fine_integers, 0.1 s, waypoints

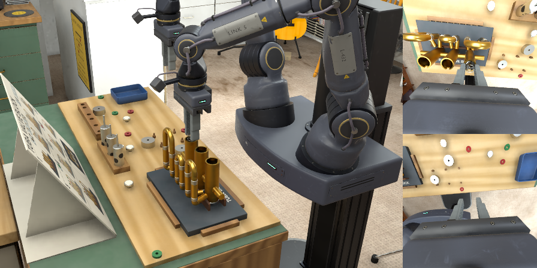R 351 -248 1080, 0 0 -100, 0 -100 0, 30. L 421 59 1019, 0 0 -100, 0 -100 0, 21. Base. Camera 856 995 1583, -39 -79 -48, -90 44 1
35063,-24794,107987,-31404,-14,-5,2965,42076,5944,101949,-31414,20,60,2088,0,0,0

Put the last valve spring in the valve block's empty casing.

38845,-23000,106805,-31373,-105,21,1965,41600,7070,103282,-31417,-1,16,2988,3,0,-1
